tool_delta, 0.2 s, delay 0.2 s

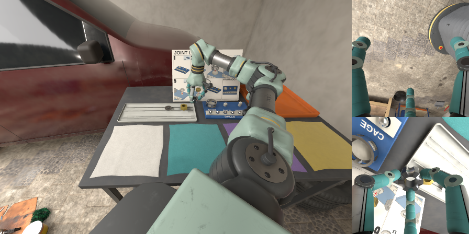R 101 402 601, -1 100 1, -100 -1 -9, 40, tips 0 -28 146, 26 14 146, -23 14 146. L -488 313 -199, 0 100 0, 62 0 79, 142, tips 0 82 147, 71 -41 147, -71 -41 147. Base. Head -52 42. Camera 483, 0 67 74, 100 0 0

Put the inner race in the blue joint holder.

R498413499501500500485t500511496i484491493m516492493 L500500500500500500500 B500500500
